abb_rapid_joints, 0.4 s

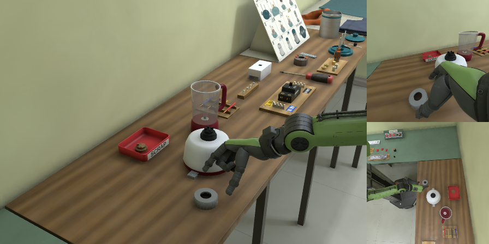R joints -27 13 105 -26 68, 388 -206 58, 44 47 -77, 73 -69 1, 60, tips 15 -4 125, 15 97 126, 6 44 74, -10 40 66. Torso joints 850. Base. Camera 220 592 656, 27 -83 -48, -95 -30 0
MoveAbsJ [-27.0,12.5,105.5,-26.2,68.3], vmax, fine, tool0;
g_MoveTo 59.8;
Set_thumb [14.8,-4.3,124.6];
Set_index [15.1,97.3,125.7];
Set_middle [6.0,43.7,74.2];
Set_ring [-9.8,40.1,65.8];
Set_torso [850.1];
Set_base [0.0,0.0,0.0];

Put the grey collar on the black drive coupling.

MoveAbsJ [-26.9,11.8,104.6,-25.5,67.6], vmax, fine, tool0;
g_MoveTo 59.4;
Set_index [15.2,96.5,125.9];
Set_middle [6.0,43.7,74.3];
Set_ring [-9.8,40.0,65.3];
